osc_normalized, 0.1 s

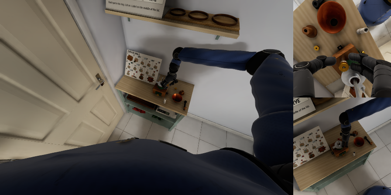R 762 -131 134, 0 1 -100, -56 83 1, 34, tips 0 -27 158, 15 25 160, -15 34 161. Base. Camera 125 1 929, 51 7 -86, 13 -99 0

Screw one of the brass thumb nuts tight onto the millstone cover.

[0.037, 0.037, 0.007, -0.002, -0.001, 0.197, 0.77, 0.000, 0.039, -0.019, 0.000, -0.032, -0.013, 0.000, -0.033, -0.009, 0.000, 0.000, 0.000]
